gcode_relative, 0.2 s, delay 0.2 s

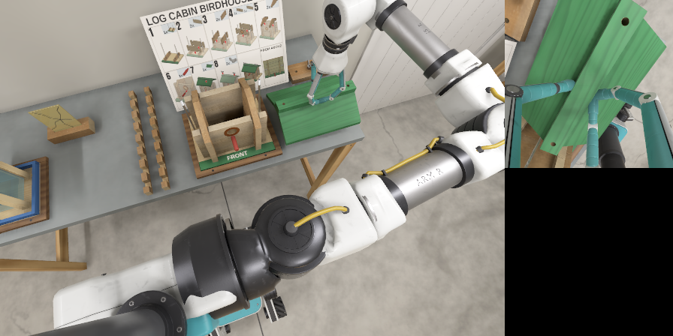R 403 -482 124, 0 0 -100, -100 5 0, 20, tips 0 -29 199, 5 10 196, -4 10 195. Base. Camera 4 -156 792, 35 -9 -93, -33 -94 -3

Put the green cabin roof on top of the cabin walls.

G91 G1 X1.3 Y11.5 Z46.9 A0.0 B0.0 C0.0 S21.0
M100 (index) 1.1 -1.3 0.0
M100 (middle) -1.0 -0.3 0.1
